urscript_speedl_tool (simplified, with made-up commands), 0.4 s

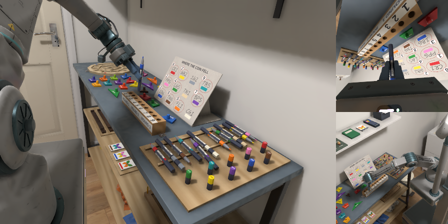R -97 238 818, 68 72 -14, 21 -1 98, 12. Base. Camera 391, 3 43 90, 100 -7 0

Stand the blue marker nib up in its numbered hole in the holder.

speedl(in_tool([0.073, 0.036, -0.005, -0.11, -0.24, -0.10]), a=5)
rq_move(255)
set_base([0.000, 0.000, 0.000])
